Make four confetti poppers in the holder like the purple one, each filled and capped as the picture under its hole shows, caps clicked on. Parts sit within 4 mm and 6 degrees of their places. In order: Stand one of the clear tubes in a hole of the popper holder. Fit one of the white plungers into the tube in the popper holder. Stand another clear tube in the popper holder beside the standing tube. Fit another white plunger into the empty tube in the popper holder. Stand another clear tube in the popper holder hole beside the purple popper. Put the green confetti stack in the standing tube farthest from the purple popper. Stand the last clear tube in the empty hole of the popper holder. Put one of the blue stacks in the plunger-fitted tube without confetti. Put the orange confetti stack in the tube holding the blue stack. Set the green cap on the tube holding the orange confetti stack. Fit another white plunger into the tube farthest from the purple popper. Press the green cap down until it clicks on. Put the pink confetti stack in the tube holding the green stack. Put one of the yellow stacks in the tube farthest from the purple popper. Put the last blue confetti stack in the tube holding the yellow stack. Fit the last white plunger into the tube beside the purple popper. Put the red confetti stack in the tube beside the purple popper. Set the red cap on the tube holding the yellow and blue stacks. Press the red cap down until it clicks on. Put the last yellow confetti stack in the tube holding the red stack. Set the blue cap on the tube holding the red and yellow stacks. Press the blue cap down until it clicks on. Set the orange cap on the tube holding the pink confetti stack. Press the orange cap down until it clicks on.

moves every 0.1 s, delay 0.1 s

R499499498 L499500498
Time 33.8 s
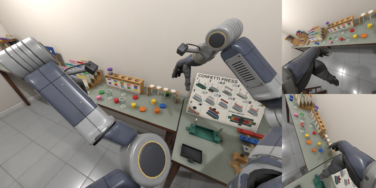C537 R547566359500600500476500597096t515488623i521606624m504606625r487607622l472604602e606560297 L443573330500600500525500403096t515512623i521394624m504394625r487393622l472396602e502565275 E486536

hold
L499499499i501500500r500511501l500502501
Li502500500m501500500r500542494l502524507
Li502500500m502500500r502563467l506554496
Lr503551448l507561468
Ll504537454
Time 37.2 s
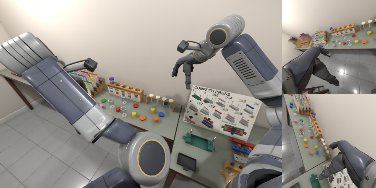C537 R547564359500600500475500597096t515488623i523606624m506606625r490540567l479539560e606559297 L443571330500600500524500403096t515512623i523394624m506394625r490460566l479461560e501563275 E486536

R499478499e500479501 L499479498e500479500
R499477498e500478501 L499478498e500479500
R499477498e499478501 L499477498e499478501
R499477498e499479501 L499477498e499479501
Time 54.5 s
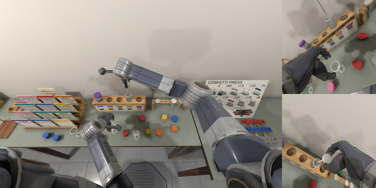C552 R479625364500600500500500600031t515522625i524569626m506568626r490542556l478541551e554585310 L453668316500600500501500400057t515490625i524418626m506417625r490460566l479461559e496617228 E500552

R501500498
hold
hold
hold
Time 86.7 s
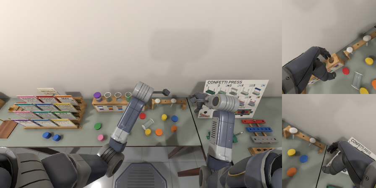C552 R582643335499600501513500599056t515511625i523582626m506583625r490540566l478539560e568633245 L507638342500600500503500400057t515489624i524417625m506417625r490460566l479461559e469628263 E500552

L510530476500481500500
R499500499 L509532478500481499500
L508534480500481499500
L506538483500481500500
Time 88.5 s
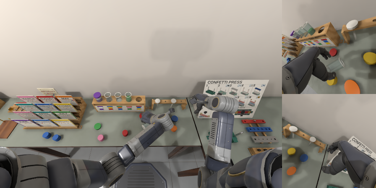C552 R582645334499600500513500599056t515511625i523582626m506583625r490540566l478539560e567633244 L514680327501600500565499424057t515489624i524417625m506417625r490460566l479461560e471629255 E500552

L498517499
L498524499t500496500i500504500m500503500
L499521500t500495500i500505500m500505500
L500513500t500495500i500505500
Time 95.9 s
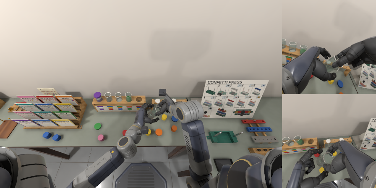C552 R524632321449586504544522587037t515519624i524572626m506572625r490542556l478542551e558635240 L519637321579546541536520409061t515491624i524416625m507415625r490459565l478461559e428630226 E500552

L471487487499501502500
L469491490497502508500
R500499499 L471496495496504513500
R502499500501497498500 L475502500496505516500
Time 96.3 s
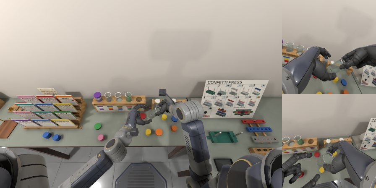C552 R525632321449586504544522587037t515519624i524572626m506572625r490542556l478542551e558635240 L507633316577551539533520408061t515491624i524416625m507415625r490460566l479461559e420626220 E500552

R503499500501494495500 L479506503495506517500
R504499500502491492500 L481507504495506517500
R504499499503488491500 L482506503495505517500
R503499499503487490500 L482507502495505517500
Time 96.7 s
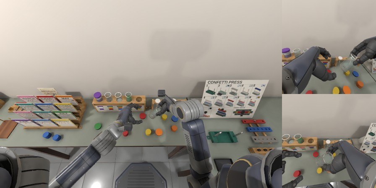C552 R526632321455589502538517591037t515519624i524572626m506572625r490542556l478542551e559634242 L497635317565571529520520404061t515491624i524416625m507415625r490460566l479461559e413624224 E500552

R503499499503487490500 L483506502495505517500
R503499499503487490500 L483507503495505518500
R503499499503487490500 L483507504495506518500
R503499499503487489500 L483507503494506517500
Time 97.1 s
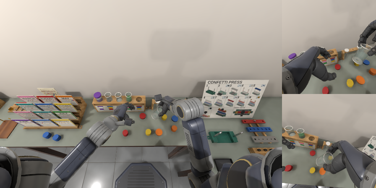C552 R528632321469595498521509597037t515519624i524572626m506572625r490542556l478542551e560634244 L488639318545587518508516402061t515491624i524416625m507415625r490460566l479461559e415626229 E500552

R503499499503487489500 L483507503495505517500
R503499499503487490500 L482508503495505518500
R503499499503488490500 L481509503495505518500
R504499499503488490500 L480509504495505517500
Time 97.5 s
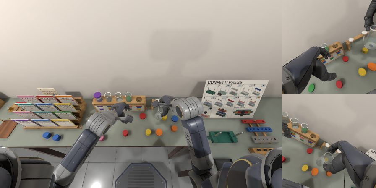C552 R530632321486599498502502600037t515519624i524572626m506572625r490542556l478542551e562634245 L479643320522597507496508400061t515491624i524416625m507415625r490460566l479461559e424630233 E500552

R503500499502489492500 L482508503496504514500
R503500499501492494500 L487506501498503509500
R502499498501495496500 L492503500499502505500
R500499498
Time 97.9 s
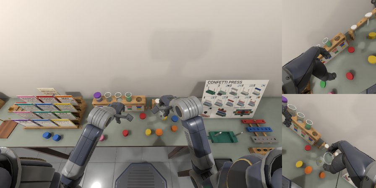C552 R531632321499600500486500599037t515519624i524572626m506572625r490542556l478542551e562634246 L471647321502600500489501401061t515491624i524416625m507415625r490460566l479461559e432633235 E500552

hold
hold
hold
R500498499 L500498500500499500500t500495500i500505500m499505500
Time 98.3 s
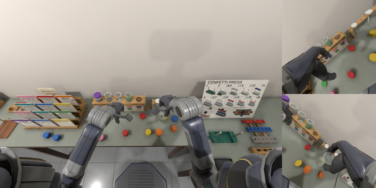C552 R532632321500600500485500599037t515519624i524572626m506572625r490542556l478542551e562634246 L470647321500600500488500401061t515491624i524416625m507415625r490460566l479461559e433633235 E500552

R500495499 L500495499
R498488502 L496488498500497500500m500505500
R494480507 L487479498500493500500t500497500m500502500
R487479517 L474479497500490500500t500499500
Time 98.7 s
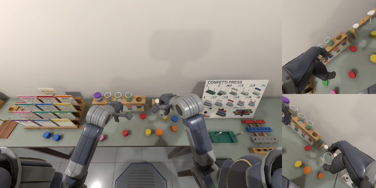C552 R531628322500600500485500599037t515519624i524572626m506572625r490542556l478542551e564633250 L468643321500600500492500400052t515487624i524420626m506420625r490460566l479461559e437634236 E500552

R477487529 L459487494500487500500t500496500i500503500m500503500
R469496537 L449496493500485501500t499500500i500501500m500501500
R465503539 L445503493500483500500t500501500
R465507539 L445507492500483500500t500501500i500499500m500499500
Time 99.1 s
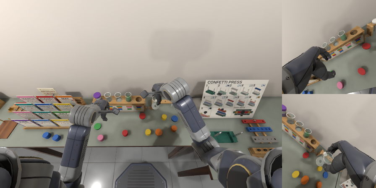C552 R520624336500600500485500599037t515519624i524572626m506572625r490542556l478542551e569626271 L450639319500600500513500401048t515485625i524422626m506422625r490460566l479461559e435633233 E500552

R467510539 L447507492500482500500i500499500
R469513539 L450507492500482500500
R471517539 L450507493500482501500
R474522534 L450508494500481501500
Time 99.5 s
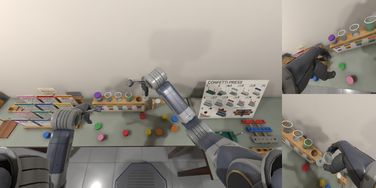C552 R506629354500600499485501599037t515519624i524572626m506572625r490542556l478542551e563619285 L427642316500600500540500408049t515486625i524421626m506421625r490460566l479461559e427630225 E500552

R480527525 L450507494500481500500
R488526516 L449507493500482500500
R495518507 L448507492500482501500
R500509500 L448507492500482501500
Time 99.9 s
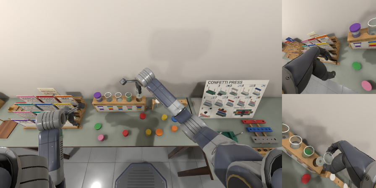C552 R498639364500600499485501599037t515519624i524572626m506572625r490542556l478542551e558615290 L404646314501600500564499423049t515486625i524421626m506421625r490460566l479461559e431631224 E500552

R502503498 L449507493500483501500
L448507493500484501500
L447507494500485501500
L447507494500488500500
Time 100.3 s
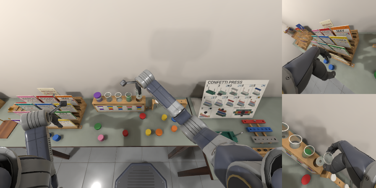C552 R498641364500600500485500599037t515519624i524572626m506572625r490542556l478542551e558616289 L380649311500600500581499442049t515486625i524421626m506421625r490460566l479461559e426630227 E500552

L448507493501492500500
L449510493501496501500
L451515493
L455523494
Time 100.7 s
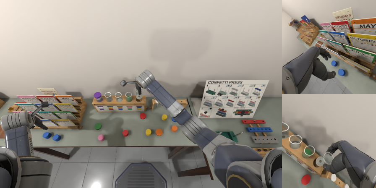C552 R498641364500600500485500599037t515519624i524572626m506572625r490542556l478542551e558616289 L357654309501600500587499451049t515486625i524421626m506421625r490460566l479461559e413624227 E500552

L463534495
L474541496
L485544497
L495539498
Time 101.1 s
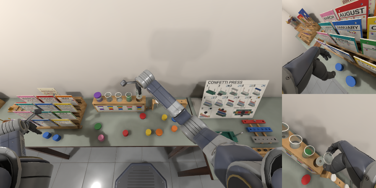C552 R498641364500600500485500599037t515519624i524572626m506572625r490542556l478542551e558616289 L341669307501600500587499451049t515486625i524421626m506421625r490460566l479461559e407621228 E500552

L501527498
L502514499
L502506499
hold
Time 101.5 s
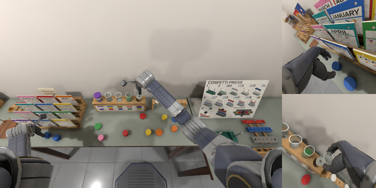C552 R498641364500600500485500599037t515519624i524572626m506572625r490542556l478542551e558616289 L340680307500600500587500451049t515486625i524421626m506421625r490460566l479461559e408622229 E500552

hold
hold
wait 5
R501501499 L501500499
R501506498 L501504500
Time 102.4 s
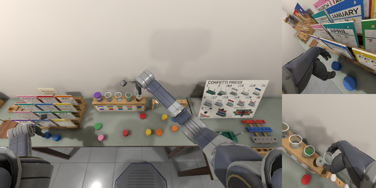C552 R498641364500600500485500599037t515519624i524572626m506572625r490542556l478542551e558616289 L340680307500600500587500451049t515486625i524421626m506421625r490460566l479461559e408622229 E500552

R500511497 L501511501
R500514498 L502521502
R501515498 L502524501t500495500i500505500m500505500
R501515499 L501518500
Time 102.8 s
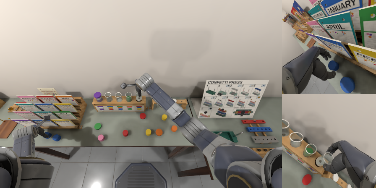C552 R497646364500600500485500599037t515519624i524572626m506572625r490542556l478542551e558618287 L341687308500600500587500451049t515485625i524421626m506421625r490460566l479461559e408622231 E500552

R502515499 L501509499t500495500i500505500m500505500
R501514499 L501502499t500496500i500506500m500505500
R501511499 Lt500496500i500506500m500505500
R501507498 Lt500496500i500506500m500505500
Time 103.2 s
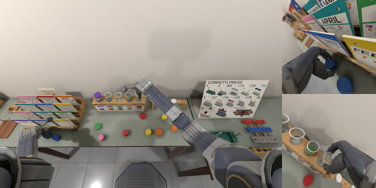C552 R498653364500600500485500599037t515519624i524572626m506572625r490542556l478542551e558619285 L341691308500600500587500451036t515480625i524429626m506428626r490460566l479461559e408622232 E500552

R501503499 Lt500500499i500506500m500506500
Lt500498499i500502499m500502499
Lt500491499i499503499m500503499r500500499l500500499
Lt501485497i499505498m500505497r500500497l500500497
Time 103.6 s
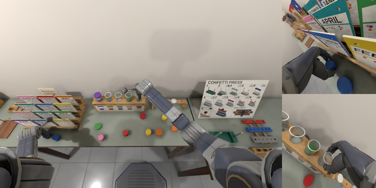C552 R498654364500600500485500599037t515519624i524572626m506572625r490542556l478542551e558620284 L341691308500600500587500451033t515480624i524433625m506431626r490460566l479461559e408622232 E500552

Lt501484497i499506499m500506498
Rt501509498i500495499m500496499 L501498499t501484497i499507499m500507498r500500497l501500497
Rt500502500i500499500m500499500 L501494499r500500497l501499498
R501498499t500499500i500501500m500501500 L501486499i499507498l501499498
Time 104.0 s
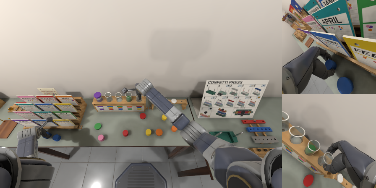C552 R498654364500600500485500599038t515519624i524572626m506572625r490542556l478542551e558620284 L341691308500600500587500451031t515477624i524432626m506431625r490460562l479461556e408622232 E500552

Rt500498500i500503500m500503500 L501473499r500500497l500500498
R501497499t500497500i500504500m500504500 L501461499
R502494498t500494500i500507500m500506500r500499501l500499501 L502452499r500499497l500500498
R503488497t500497500i500505500r500500503l500500503 L509451499
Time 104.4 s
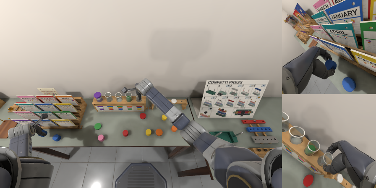C552 R498653364500600500485500599045t514516624i524576626m507575625r490542556l478542551e558620284 L341678308500600500587500451031t515477624i524432625m506431626r490460559l479460554e408621229 E500552

R506479496500501500500r500499504l500499503 L523458500
R513477491t501501500r500499507l501498506 L536468499r499499499l500499499
R527487481500502500500 L546477499500501500500
R538500473r500499505l500500503 L552483499500503500500
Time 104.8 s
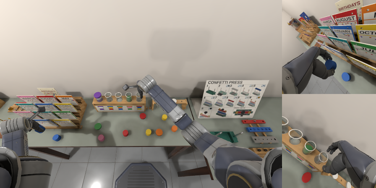C552 R502645361500600500486500599051t515514624i524580626m507579625r490541562l479539556e560620284 L352661308500600500587500451031t515477624i524432625m506431626r490459557l479459552e410622225 E500552

R542510470500502500500r500500502l500500502 L554485498499506499500r500499499l500499499
R542516469500503500500r500500502 L553485498499508499500
R541519469500503500500r500500501 L552486499500510500500
R541520470499503500500 L552487500500511500500
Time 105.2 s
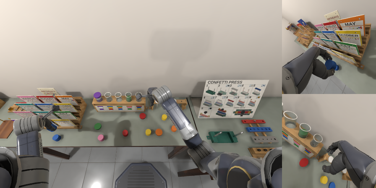C552 R519650348500600501490499599051t515514624i524580626m507579625r490540566l478539559e564629266 L374654308500600500582500442031t515477624i524432625m506431626r490458556l478458551e421627222 E500552

R542520471499503500500 L552486500500511499500
R542520471500502500500 L553486500500511499500
R541520470500502499500 L553486499499512500500
R541520470500503499500 L553486499499512500500
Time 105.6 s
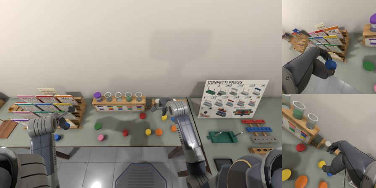C552 R538659335499600500494500600051t515514624i524580626m507579625r490540566l478539559e558635240 L397648308500600500571501430031t515477624i524432625m506431626r490458556l478458551e430629220 E500552

R540522471500503500500 L552486499500512499500
R537526473500502500500 L552486499500512499500
R533531476500502499500 L552486499500512499500
R526531482 L553486500500511499500
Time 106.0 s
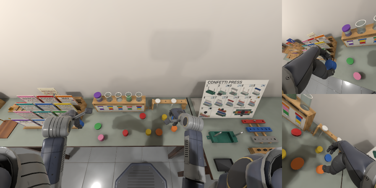C552 R555670324499600501498499600051t515514624i524580626m507579625r490540566l478539559e543632224 L420642308500600500557500418031t515477624i524432625m506431626r490458556l478458551e429628217 E500552

R514525490 L552486500499511500500
R506517495500501500500 L551486500499510500500
R502509498 L547488499500509500500
L538492498500507499500
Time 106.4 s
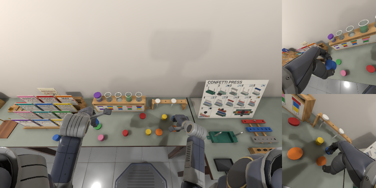C552 R560680320499600501499499600051t515514624i524580626m507579625r490540566l478539559e538630220 L443635308500600500544500410031t515477624i524432625m506431626r490458556l478458551e431631225 E500552

L524500499500504499500
L512504499500502500500
L504504499
hold
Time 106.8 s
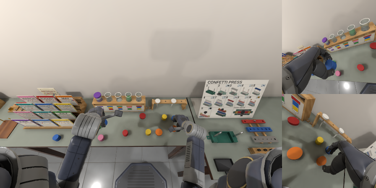C552 R560680320500600501500499600051t515514624i524580626m507579625r490540566l478539559e537630220 L452635308499600500538500408031t515477624i524432625m506431626r490458556l478458551e434632229 E500552

L500500499
hold
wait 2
L501501500
L505504502
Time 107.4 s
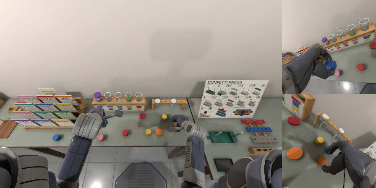C552 R560680320500600501499499600051t515514624i524580626m507579625r490540566l478539559e538630220 L452636308500600500538500408031t515477624i524432625m506431626r490458556l478458551e433632229 E500552

L509508505
L513512508e509502502
L519515513e517503505
L523515521e524504512
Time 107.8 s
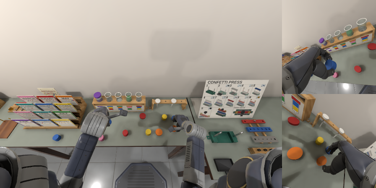C552 R560680320500600501499499600051t515514624i524580626m507579625r490540566l478539559e538630220 L457640311500600500538500408031t515477624i524432625m506431626r490458556l478458551e435633229 E500552

L526513528e529505519
L526510534e531504526
L522505538500501499500e528501532
L516499541e523499536
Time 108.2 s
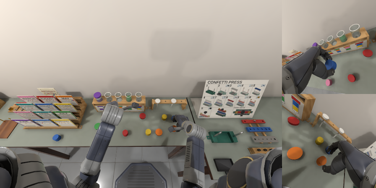C552 R560680320500600501499499600051t515514624i524580626m507579625r490540566l478539559e537630220 L468646325500600499538499408031t515477624i524432625m506431626r490458556l478458551e447635238 E500552

L509495542501501500500e516496538
L502492542e510494539
L496490542e504492539
L490489540e498491537
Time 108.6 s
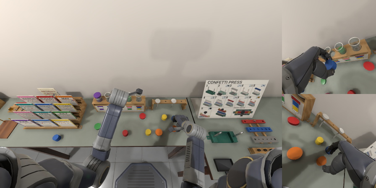C552 R560680319500600501499499600051t515514624i524580626m507579625r490540566l478539559e537630220 L471644344500600499537499407031t515477624i524432625m506431626r490458556l478458551e455633255 E500552

L486489535e494490533
L484490530e492490528
L484491524501499500500e491491522
L485492517e492493517
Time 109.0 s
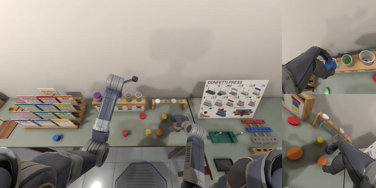C552 R560680319500600501499499600051t515514624i524580626m507579625r490540566l478539559e537630220 L465640359500600499537500407031t515477624i524432625m506431626r490458556l478458551e454629269 E500552

L489494511e494495511
L495497505
hold
hold
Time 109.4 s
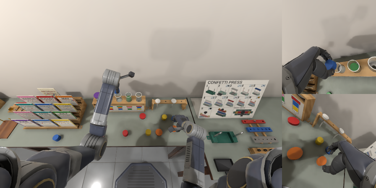C552 R560680319500600501499499600051t515514624i524580626m507579625r490540566l478539559e537630220 L461638364500600500538500407031t515477624i524432625m506431626r490458556l478458551e451626275 E500552

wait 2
R500501499 L500504498
R499505498 L501513498
R499512498 L502518498
R499522498 L501515498
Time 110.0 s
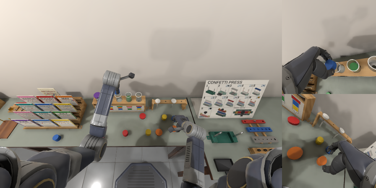C552 R560681319500600501500499600051t515514624i524580626m507579625r490540566l478539559e537630220 L461641364500600500538500407031t515477624i524432625m506431626r490458556l478458551e451627273 E500552

R500525498t500505500i500495500m500495500 L501513498
R500518498500500500500 L500514499
R500509499t500505500i500494500 L500512499
Rt500504500i500494500m500496500 L500506499
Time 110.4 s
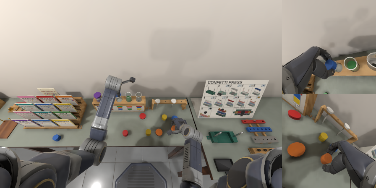C552 R560691319499600500499500600044t515517625i524576626m507575625r490540566l478539559e537630220 L462647364500600500538500407031t515477624i524432625m506431626r490458556l478458551e451628270 E500552

Rt500504500i500494500m500496501 L500501499
Rt500504500i500494500m500496501
Rt500505500i500494500m500495500
Rt500500499i499499500m500494500
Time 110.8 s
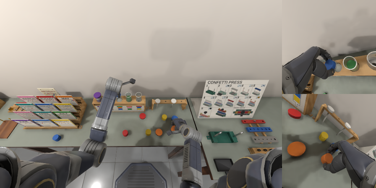C552 R560691319500600500499500600035t515521625i524570626m506571626r490540566l478539559e538630220 L462649364500600500538500407031t515477624i524432625m506431626r490458556l478458551e451629269 E500552

Rt500503499i499497499m500498499
R500498499t500509498i499495498m500496498r500500499 Lt501492498i499504499m500504498r500499500
R500495499t501515497i499492498m500495497r500500497l501500497 L500499499t500499500i500501500m500501500r500500499
R498486500t501513498i499494499m500495498 Lt500501500i500499500m500499500r500501500
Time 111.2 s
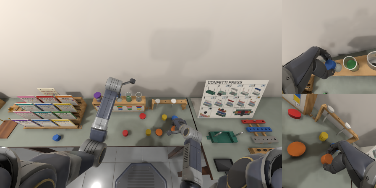C552 R560691319500600500499500600033t515520624i524568625m507569625r490540566l478539559e538630220 L462649363500600500538500407031t515478624i524432625m506431625r490458556l478458551e450629269 E500552

R495473501r500500497 L500498499t500502500i500497500m500497500r500501500
R487463504r500500497l501501498 L500496499t500503500i500496500m500496500
R476460509l501501498 L500493499t500506500i500492500m500493500r500500502l500501501
R467463514r500500497l500500498 L497489496t500506500i500492500m500493500r500500503
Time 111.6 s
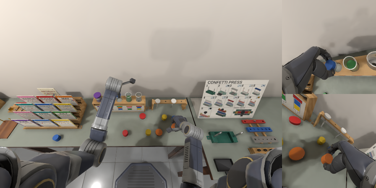C552 R557681320500600500499500600032t515521624i524568626m507568625r490540562l479539556e538630219 L462648363500600500538500407037t515480625i524429625m506428625r490459556l478458551e450629270 E500552

R460470516r500500497l500500498 L491482490500501500500t500510500i500488500m500489500r500501503l501502505
R456475518t501514497i499493498m499494498l500500498 L482484482500502500500t500507500r500501506l501501504
R454478518t501515497i499492498r500501497l500501498 L472495472500503500500
R454481518t502516497 L466506465499504500500r500500503l501501503
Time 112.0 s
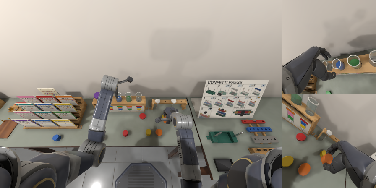C552 R540667327500600500499500600032t515521624i524568626m506568625r490540559l479540553e546633225 L458642359500600500536500407058t515490625i524417626m506417626r490460560l479460555e449629268 E500552

R453481518t502516497i499492498l500501499 L464513462499504500500r500500502
R453481519r499501499l500501499 L465517463500504500500r500500502l500501503
R454481519 L465519463500504500500r500500502
R454481519 L466522464500504500500
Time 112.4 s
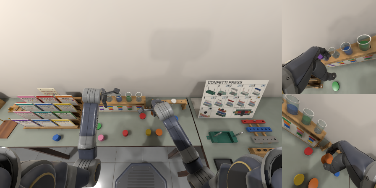C552 R520658336500600500499500600031t514522624i524568626m506568625r490541557l478541551e561634248 L442647344500600500531500405061t515491625i524415625m506415625r490460564l479461558e447634251 E500552

R453481519r500502499 L468526467500505500500
R453480519500500500500 L471532470500505500500
R454480519 L476540475500504500500
R454480519 L483545481500503500500
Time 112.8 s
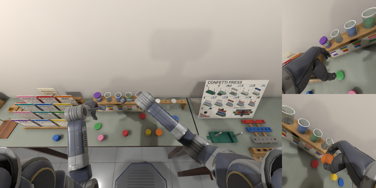C552 R499650345501600500499500600031t514522624i524568626m506568625r490543556l478542551e560626275 L428659330500600500524500403061t515491625i524415625m506415625r490460566l479461559e450634233 E500552

R454480519 L490545488500503500500
R454481518 L496539494500503500500
R454482518 L499528497
R457485519 L500515498
